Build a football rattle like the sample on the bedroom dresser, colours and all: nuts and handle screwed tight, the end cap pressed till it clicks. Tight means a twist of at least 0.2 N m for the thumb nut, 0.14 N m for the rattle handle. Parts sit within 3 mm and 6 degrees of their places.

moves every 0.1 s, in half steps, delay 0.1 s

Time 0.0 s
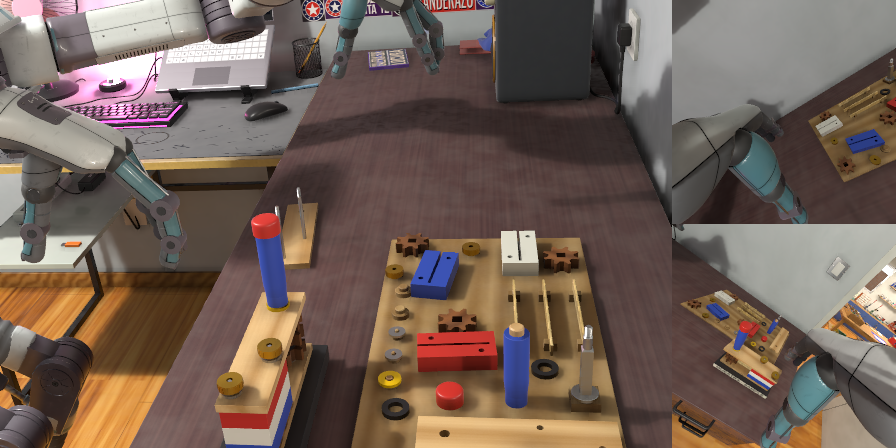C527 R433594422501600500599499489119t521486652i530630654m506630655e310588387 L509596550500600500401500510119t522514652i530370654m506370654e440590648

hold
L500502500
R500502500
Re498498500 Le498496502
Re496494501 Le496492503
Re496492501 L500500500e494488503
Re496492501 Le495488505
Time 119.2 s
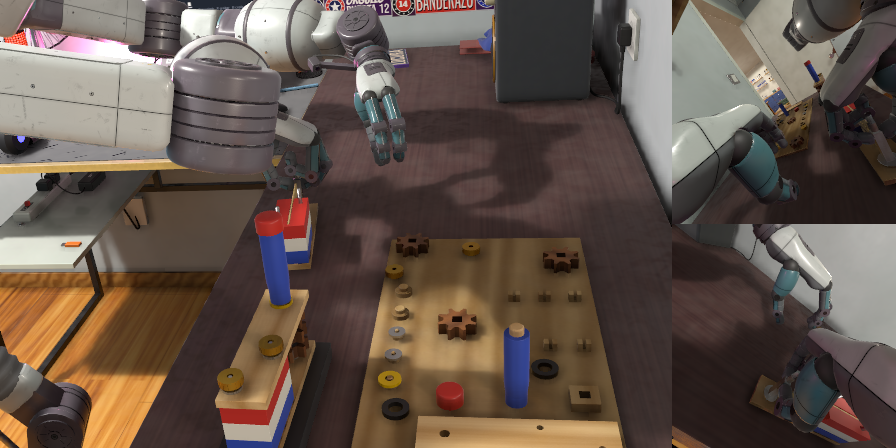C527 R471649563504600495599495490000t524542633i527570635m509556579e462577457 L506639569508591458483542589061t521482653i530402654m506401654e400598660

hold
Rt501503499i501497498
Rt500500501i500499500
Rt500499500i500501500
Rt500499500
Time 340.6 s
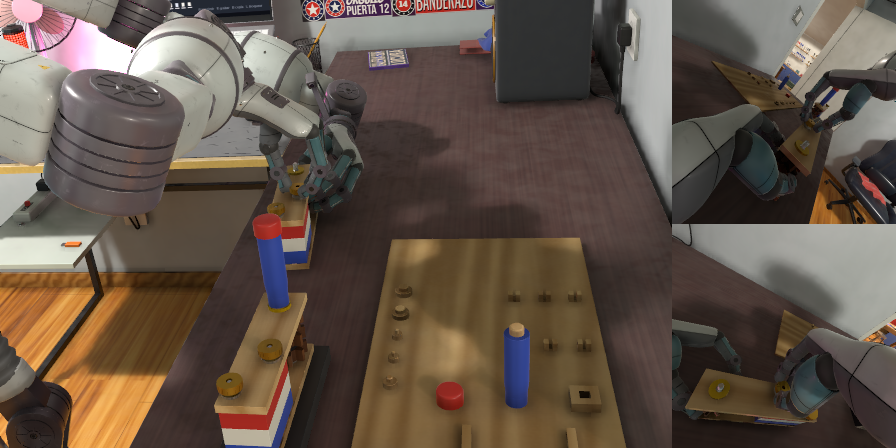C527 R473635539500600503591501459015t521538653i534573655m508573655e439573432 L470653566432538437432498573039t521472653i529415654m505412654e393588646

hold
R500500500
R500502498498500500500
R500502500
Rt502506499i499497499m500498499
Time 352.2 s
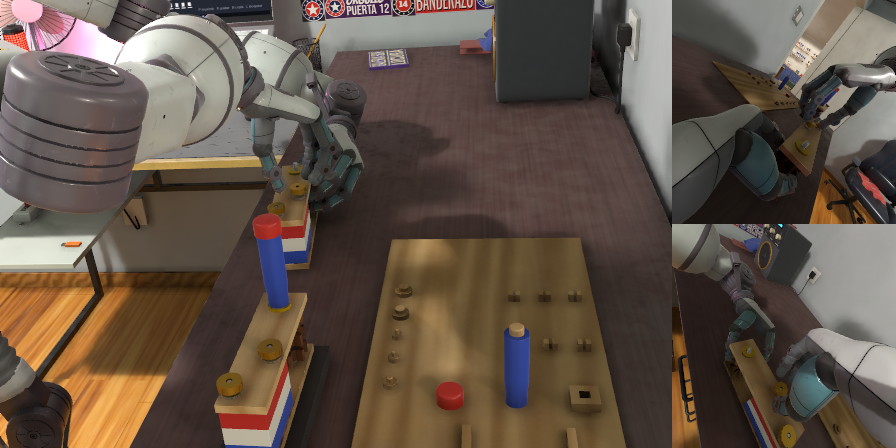C527 R472632539501600498583500556034t521531654i534585655m509585655e437562413 L470653566432538437432498573039t521472653i529415654m505412654e393588646

R502500498502418502500
R502500498503426504500e515428493
R502500498503436504500e522420508
R504498499503442504500
R504500499502444502500
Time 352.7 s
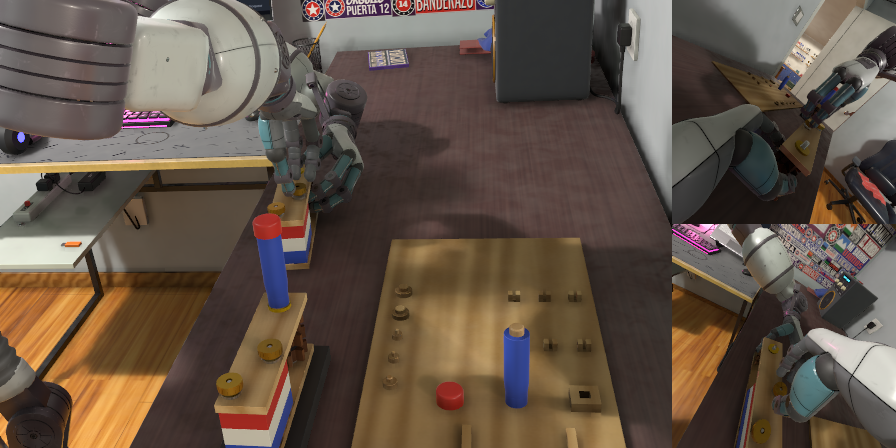C527 R472632539501600499537501593034t521531654i534585655m509585655e439545408 L470653566432538437432498573039t521472653i529415654m505412654e393588646

R504500499502444502500
R502500500500442502500e500538514
R500498502501436504500e495574521
R500502502501428504500
R502500502500422502500
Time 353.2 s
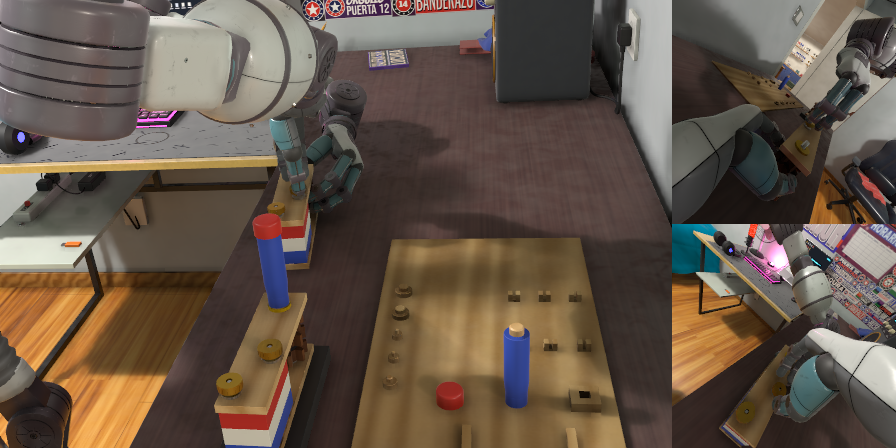C527 R472632539501600500481500598034t521531654i534585655m509585655e441547413 L470653566432538437432498573039t521472653i529415654m505412654e393588646

R502500502498418500500
R500500502498418502500e524514579
R498500502498416502500
R500500502498416502500e528496591
R498502502498416500500
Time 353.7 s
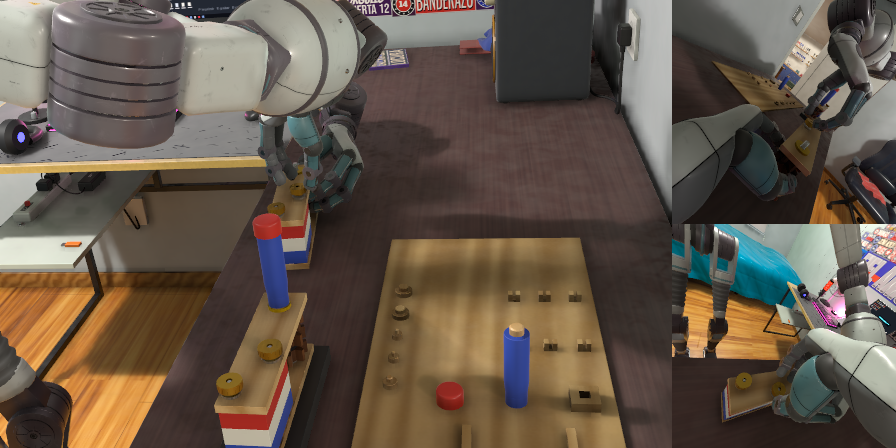C527 R473632539501600502422499562034t521531654i534585655m509585655e445555428 L470653566432538437432498573039t521472653i529415654m505412654e393588646

R500500500496418501500
R500500500496416501500e518484592
R500500500496416501500e519468590
R500500502496416499500e516462584
R498500500496416499500
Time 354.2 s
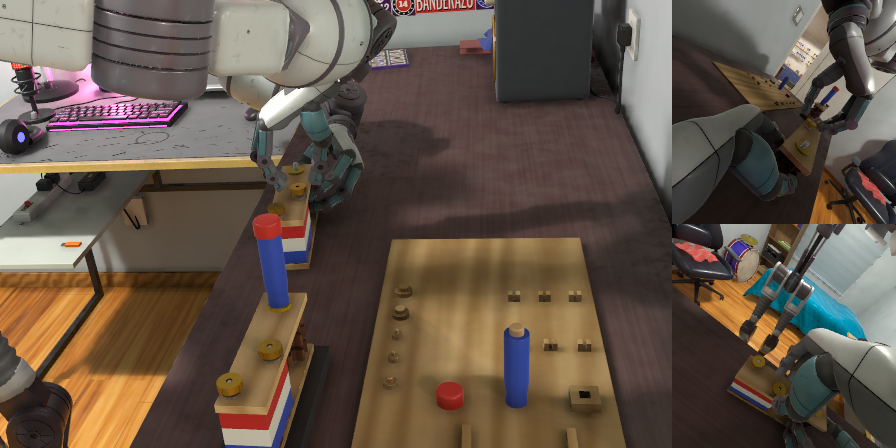C527 R473632539500600502400500496034t521531654i534585655m509585655e449552449 L470653566432538437432498573039t521472653i529415654m505412654e393588646

R500500500496420499500e507474566
R500510500498434500500
R500518500498450498500
R498518498498472498500
hold
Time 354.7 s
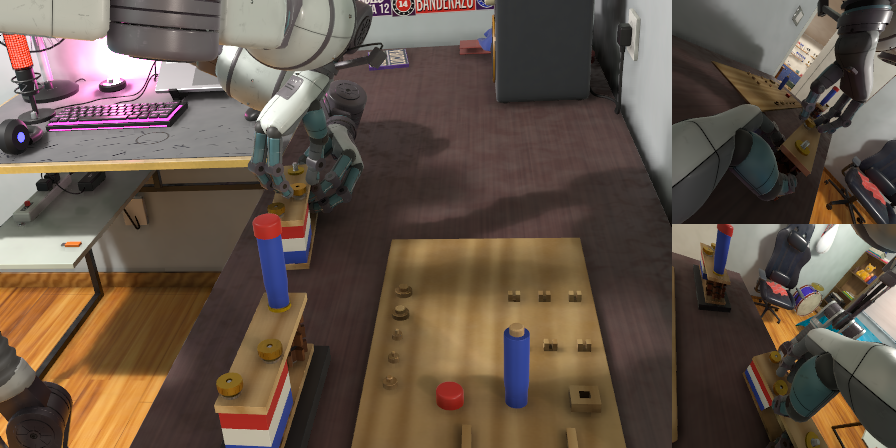C527 R472634540500600501418500443034t521531654i534585655m509585655e451547463 L470653566432538437432498573039t521472653i529415654m505412654e393588646

hold
R500500500498500500500
hold
hold
hold
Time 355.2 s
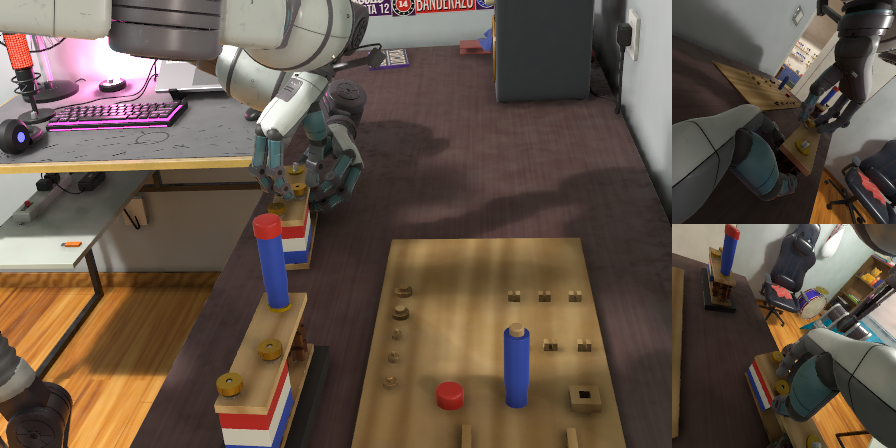C527 R472635540500600500419500441034t521531654i534585655m509585655e451547464 L470653566432538437432498573039t521472653i529415654m505412654e393588646

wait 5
R500502500t500506500i500496500m500496500
R500504500t500507500i500494500m500495500
R500504500500502500500t500507500m500495500
Rt500506500i499494500m500495500
R500500500500502500500t500500499i499494500m500495500
Ri500494500m500495500
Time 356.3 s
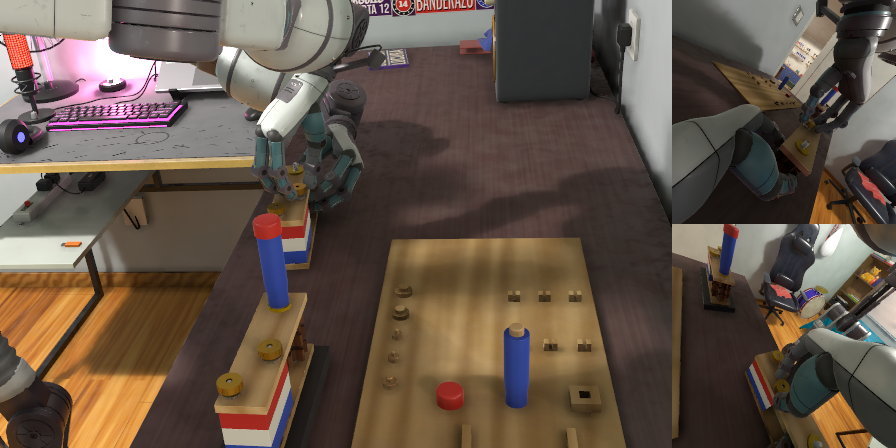C527 R472635540500600500418500442022t521537654i534578655m509580655e451548464 L470653566432538437432498573039t521472653i529415654m505412654e393588646

R500500498500502500500i500499500m500495500
Ri500500499m500495500
R502500500500508500500i500497499m501500500
R500500502500520500500t501505500i499494499m500499499e501500492
R502500500500544500500t501509499i499493499m500497498
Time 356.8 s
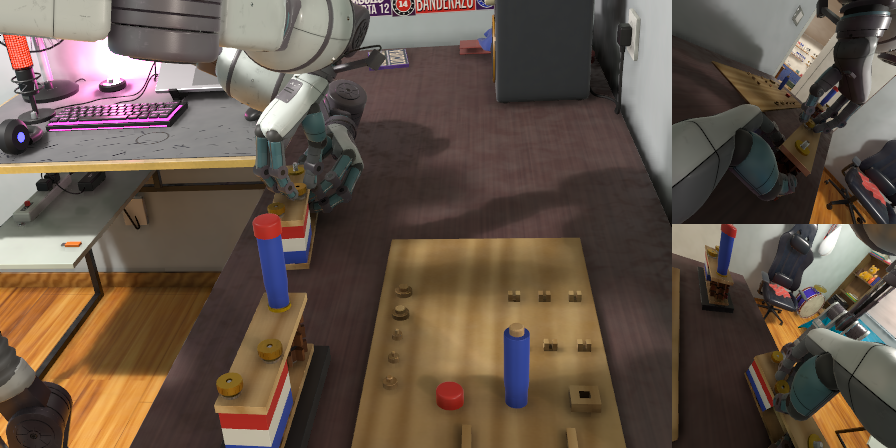C527 R472635539500600499417500444020t521535653i534576655m509575655e451548464 L470653566432538437432498573039t521472653i529415654m505412654e393588646

R502502500500566500500t501510498i499493498m499495497
R502502498502580502500t501508498e492522441
R500500500502584502500t502509498m500495498
R502500500502584500500t503510497i498494498e489514425
R500502500500582502500
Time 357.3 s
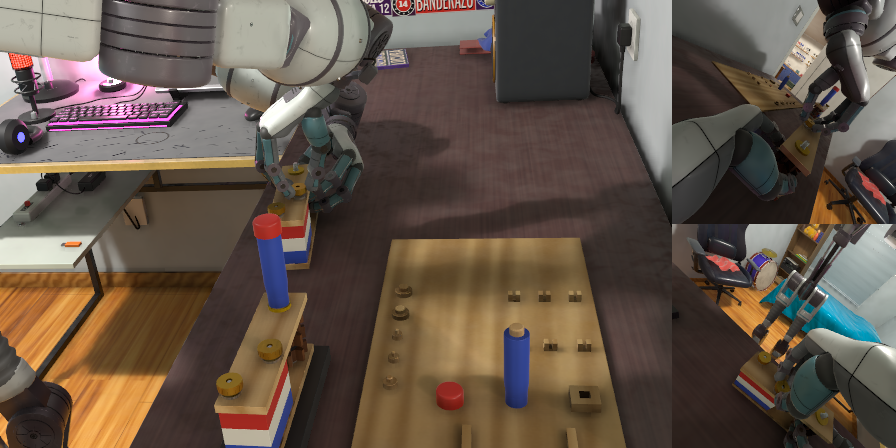C527 R473635539500600499400500495016t520537653i534573655m508574654e450551453 L470653566432538437432498573039t521472653i529415654m505412654e393588646

R500500500502582500500t503510497i498494498e485512413
R500500498502584500500
R500500498502584500500e478504406
R500500498502582502500
R500500498504582499500e475492413
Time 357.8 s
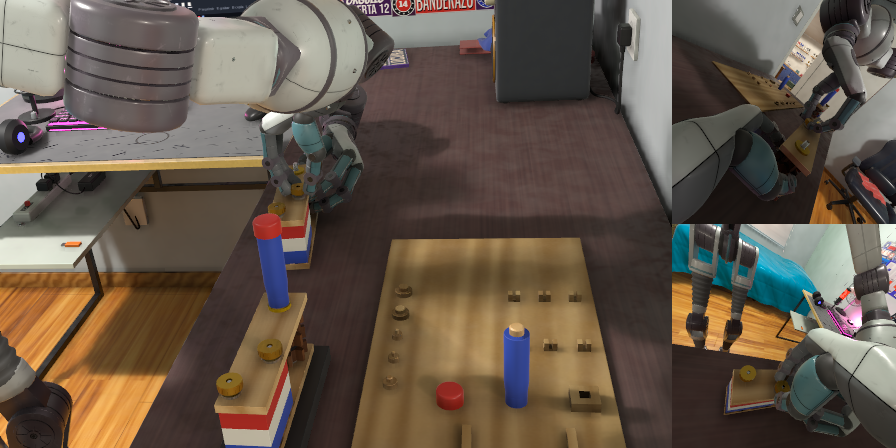C527 R473635539500600498422501562015t520538653i534573655m509573654e446554433 L470653566432538437432498573039t521472653i529415654m505412654e393588646

R498500498504582499500
R498500498502582500500
R498500498502578500500e486462442
R498500498502568500500e497440460
R498500498502558500500
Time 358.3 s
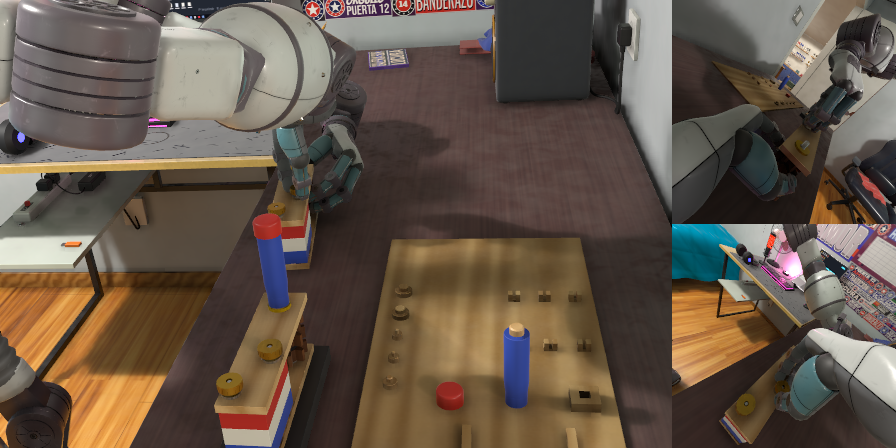C527 R473635539499600499480501598015t520538652i534573655m509573654e442549415 L470653566432538437432498573039t521472653i529415654m505412654e393588646

R498500498502552498500e504442487
R498500498500550498500e505448495
R498500498500548500500t504510498
R496500501500550500500
R496500501500554498500
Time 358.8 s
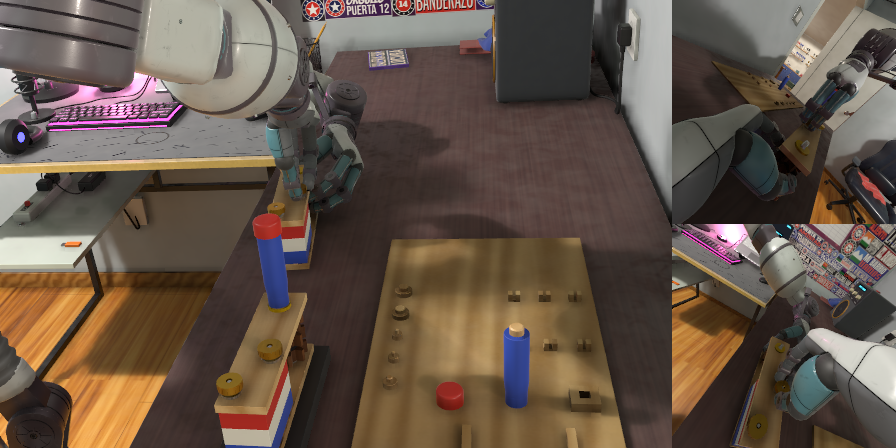C527 R473635539499600500527500596015t520538652i534573655m509573654e443537412 L470653566432538437432498573039t521472653i529415654m505412654e393588646

R496502501500562498500
R498500500500570498500
R498500502500578498500e485576509
R498500502498582498500 Lt499489498m501504499
R498500502498582498500e501560542
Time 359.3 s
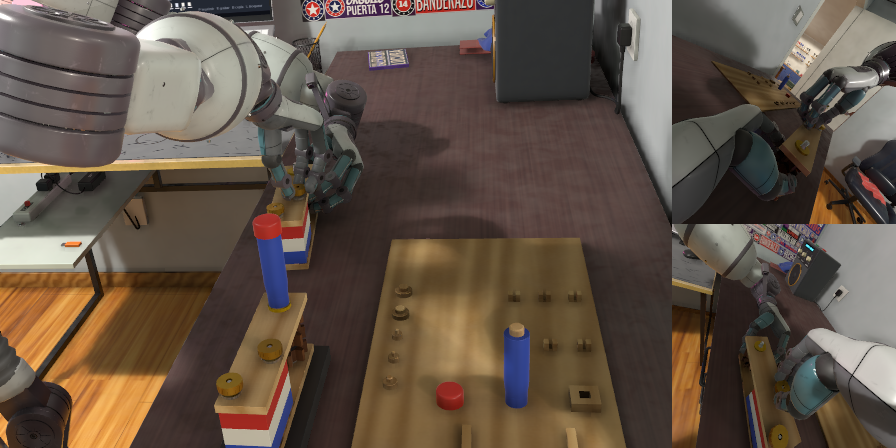C527 R473635539498600501574500568015t521538653i534573655m509573654e438552409 L470653566432538437432498573039t521472653i529415654m505412654e393588646

R498500502498582498500
R498500502497582496500e509552567
R498500502496584499500
R499500504496584499500e511548585
R499500504496576499500
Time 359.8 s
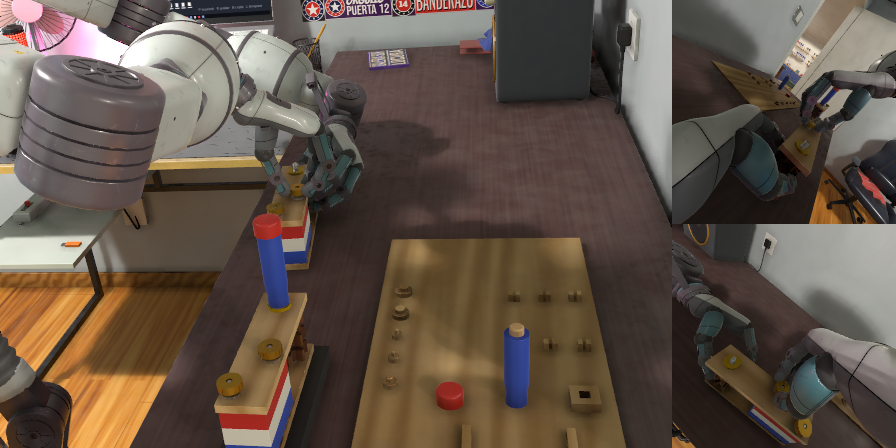C527 R472635539499600502600501503015t521538653i534573655m509573654e439566422 L470653566432538437432498573039t521472653i530415654m506412655e393588646

R499498504496548499500
hold
hold
hold
Rt502507498i499496499m500497499
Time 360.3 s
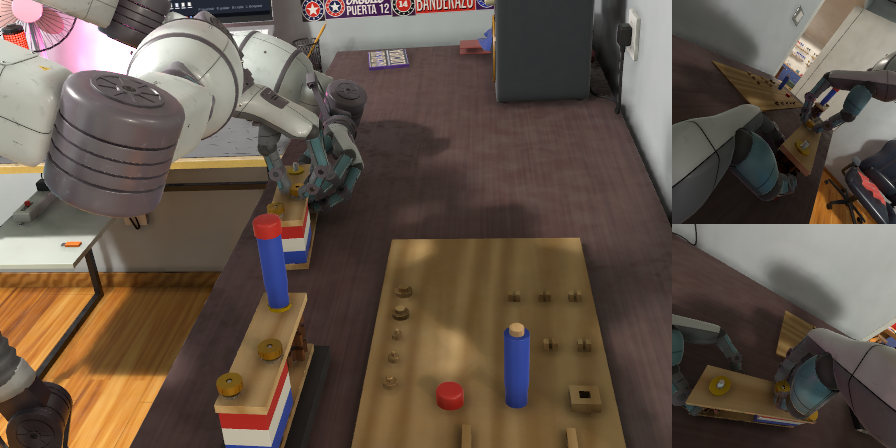C527 R472635539500600502595501468015t521538653i534573655m509574654e439573432 L470653566432538437432498573039t521472653i530415654m506412655e393588646

Rt501502500i500499500m500499500
R500500502500498500500t500499500i500501500m500501500
R500500502500496500500
R500500500500490500500t500499500i500501500m500501500 Lt501489498
R500498500500482500500t500499500i500501500m500501500
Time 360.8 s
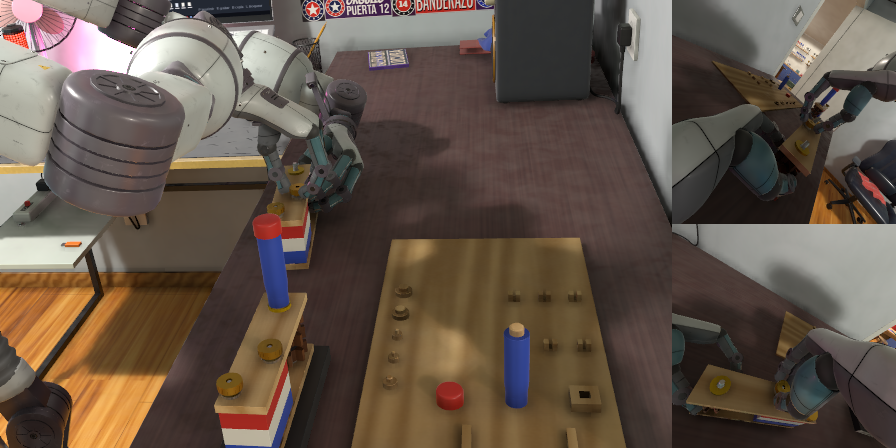C527 R472635539500600501595501469018t521537653i534575655m509575654e439573432 L470653566432538437432498573039t521472653i530415654m506412655e393588646

R500490500500472500500t500497500i500503500m500504500e505474473
R500480500500462500500t500493500i500510499m500510500e506462464
R500482500502444500500m500511499e501456445
R502492498502428500500t501496500m500506500e492454430
R499500496502420500500t501500500e488454427
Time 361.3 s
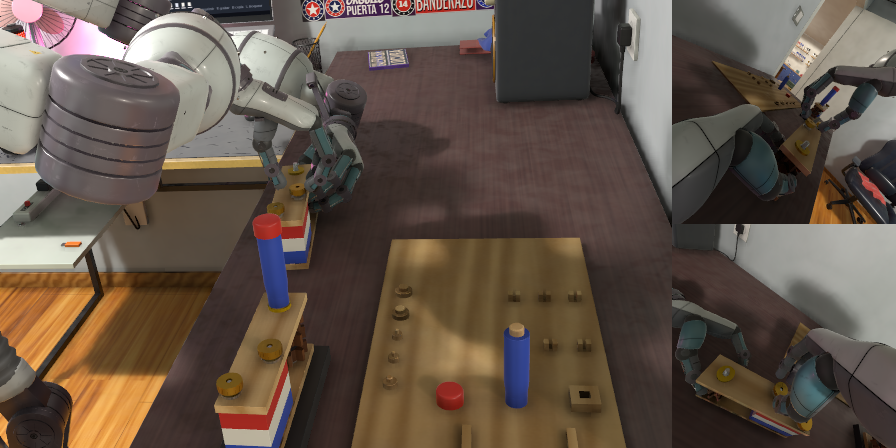C527 R472633540500600500600500496032t521531653i534583654m509584654e440566425 L470653566432538437432498573039t521472653i530415654m506412655e393588646

R502500498502418500500
R500500498502416502500e490448439
R500502498502416502500
R502498498504416501500e502432465
R502500498505418503500
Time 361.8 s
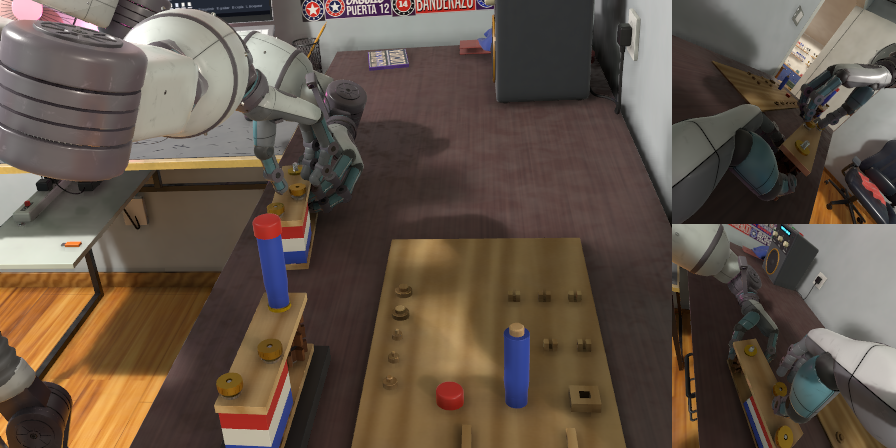C527 R472633539500600499578500562034t521531653i534585654m509585654e439553411 L470653566432538437432498573039t521472653i530415654m506412655e393588646

R504498499502428502500i500499500
R502500500502440502500e521422517
R500500500502446502500
R504498499502450502500
R504500499500450502500
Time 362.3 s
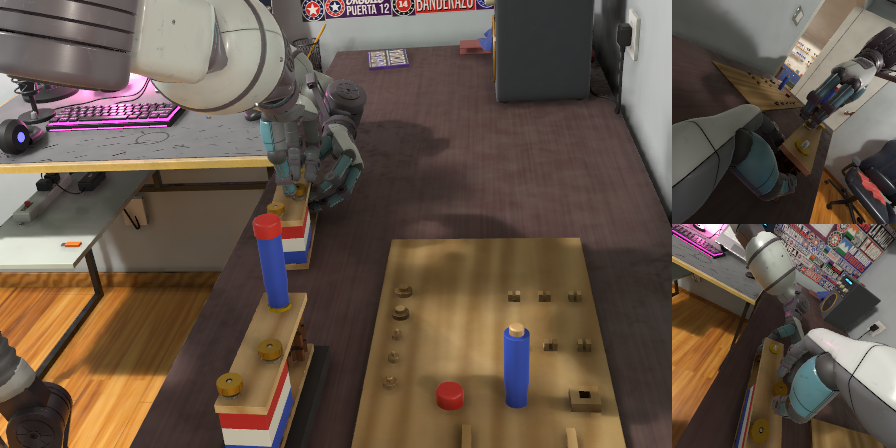C527 R472633539501600500530500595034t521531653i534584654m509585654e442535411 L470653566432538437432498573039t521472653i530415654m506412655e393588646

R502500500500452502500
R500500502500446502500e493572505
R500500502500438502500e490594512
R500502500500430502500
R502500500500424502500
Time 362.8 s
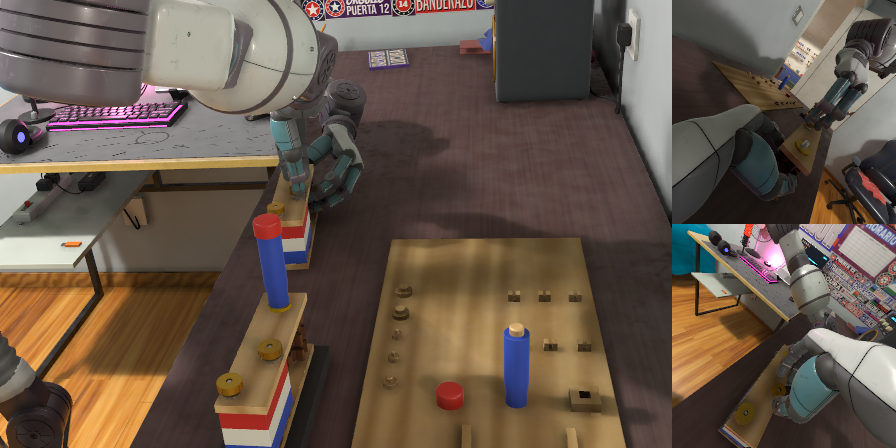C527 R473632539500600500490500599034t521531653i534584654m509585654e442544414 L470653566432538437432498573039t521472653i530415654m506412655e393588646

R500502502500420500500e520528568
R498502502498416500500
R500500502498416500500
R500500502498416500500e526500593
R500502502498418500500
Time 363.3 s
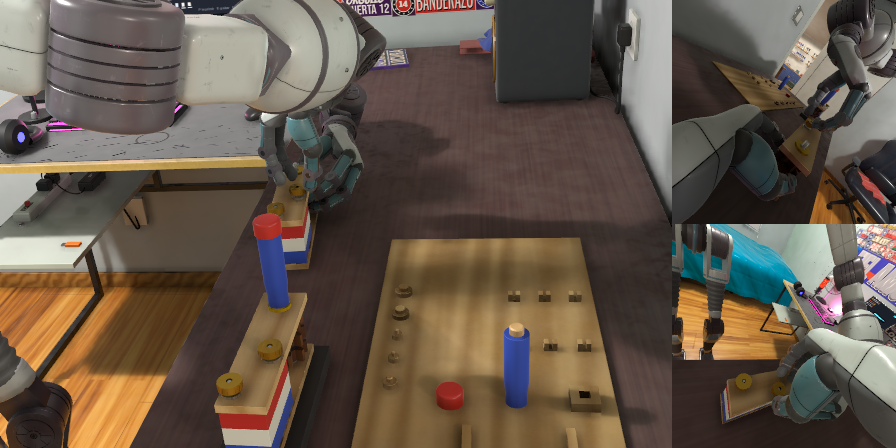C527 R473632539500600502425499566034t521531653i534584654m509585654e446552429 L470653566432538437432498573039t521472653i530415654m506412655e393588646

R500500502496418499500e522486594
R498502500496416499500
R500500500496416499500e515480589
R500500500496416499500e514466585
R502500500495418497500e511460577
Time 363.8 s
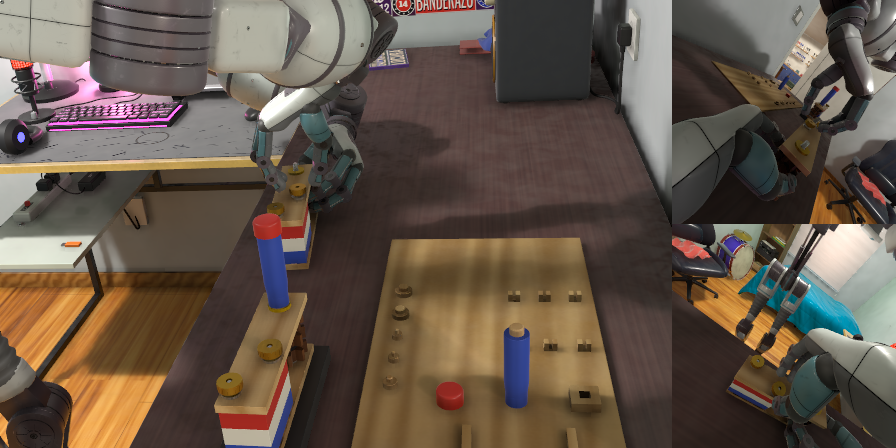C527 R472632540499600502400499507034t521531653i534584654m509585654e450550450 L470653566432538437432498573039t521472653i530415654m506412655e393588646

R500504500498422498500
R500514500498436498500
R500520500496454499500e502494536
Re502494522
R502504500498492498500
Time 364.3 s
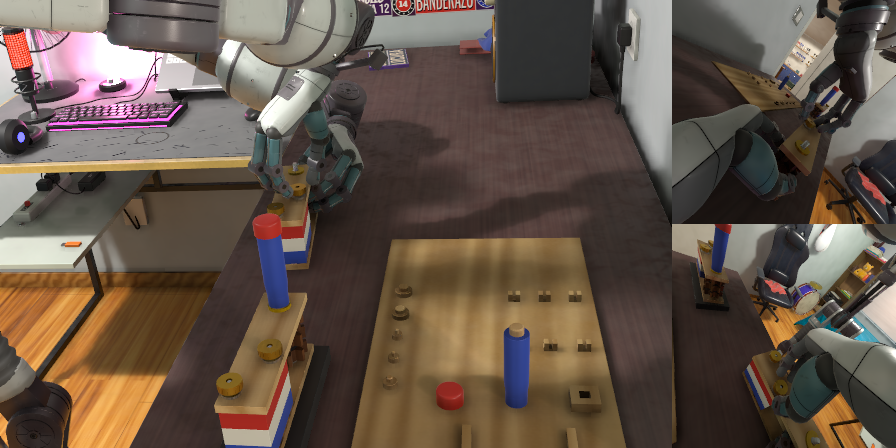C527 R472634540499600502415500447034t521531653i534584654m509585654e451545463 L470653566432538437432498573039t521472653i530415654m506412655e393588646

hold
hold
hold
hold
R498502498i500501500 Lt502490498m499505498
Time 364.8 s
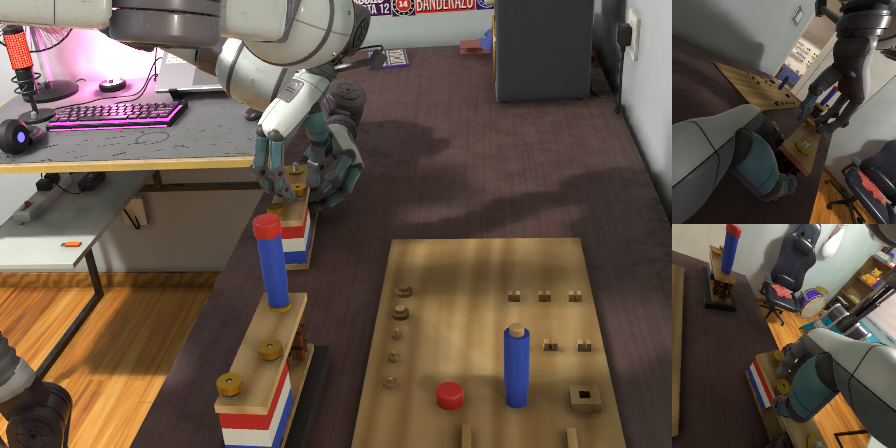C527 R473635540499600501419500441034t521531653i534584654m509585654e452545465 L470653566432538437432498573039t521472653i530415654m506412655e393588646

R496502499500502500500t500503500i500497500m500496500
Rt500504500
Rt500504500m500495500
R500500500500502500500t500504500i500497500m500495500
Rt500503500i500497500m500495500
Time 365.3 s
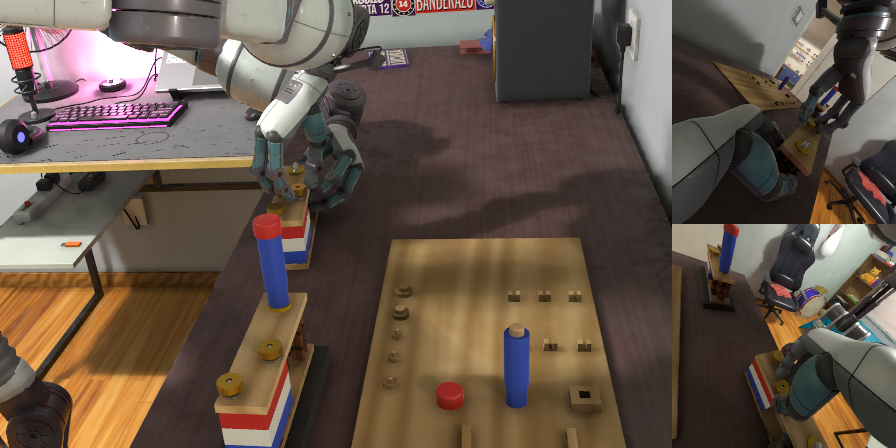C527 R472635539499600501418500442027t522534653i534582654m509581654e452545464 L470653566432538437432498573039t522472653i529415654m505412654e393588646

Rt500503500i500497500m500495500
R500502500500502500500t500499500i500496500m500495500
R500502500500508500500m500495500
R500500500500520500500i500496500m501500500
R500500498500544500500t500499500i500496500m500501500
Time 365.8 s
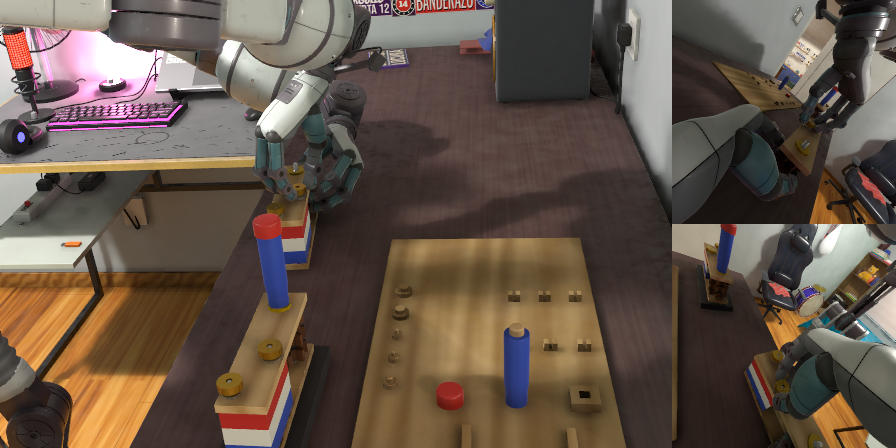C527 R472636539499600501417500445020t522535653i534577654m509574655e451545464 L470653566432538437432498573039t522472653i529415654m505412654e393588646

R500500498500566500500e497514456
R502502498500580500500t500503500i499500500m500497500
R502498500500582500500t500508498i499499499m500495498e493512432
R500500500502584500500t501512497i499497498m500493497 Lt500489498
R500500500502584500500i499495498e488512415
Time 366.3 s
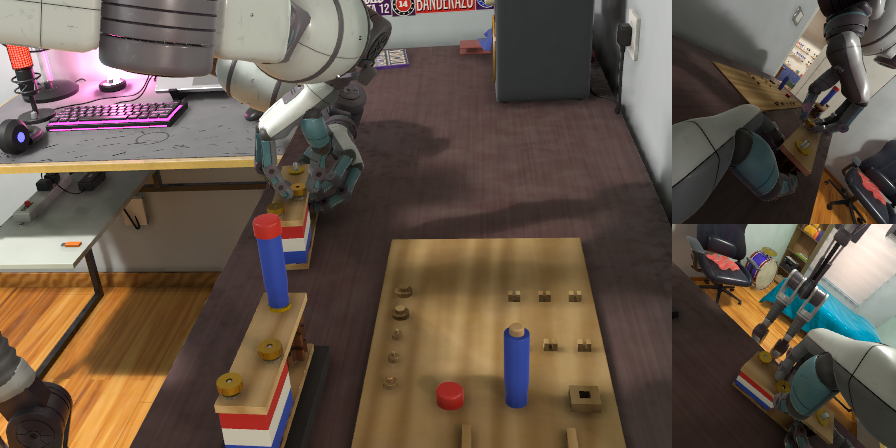C527 R472636539500600500400500495019t521536653i534575654m509574655e450549453 L470653566432538437432498573039t522472653i529415654m505412654e393588646

R500500498502584500500t501511498
R502498498502582500500e481504412
R500498498504582499500
R500498498504582499500e477494413
R500500498504582499500
